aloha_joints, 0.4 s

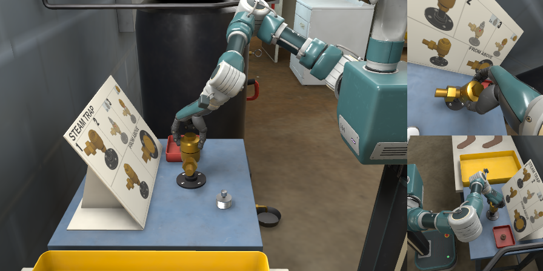R joints 120 29 -117 115 -106 80 -68, 522 -56 131, -1 0 -100, 90 -44 -1, 48, tips 16 15 124, 24 78 125, 5 79 125, -10 41 63, -21 39 57. Torso joints 637. Base. Camera 493 847 619, -1 -89 -46, -100 1 -1
[2.102, 0.498, -2.050, 2.006, -1.849, 1.403, -1.188, 0.50, 0.016, 0.015, 0.124, 0.024, 0.078, 0.125, 0.005, 0.079, 0.125, -0.010, 0.041, 0.063, -0.021, 0.039, 0.057, 0.637, 0.000, 0.000, 0.000]

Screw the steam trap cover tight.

[2.046, 0.262, -2.047, 1.680, -1.466, 1.768, -0.555, 0.35, 0.019, 0.056, 0.111, 0.022, 0.054, 0.119, 0.006, 0.055, 0.118, -0.010, 0.041, 0.059, -0.021, 0.040, 0.053, 0.637, 0.000, 0.000, 0.000]
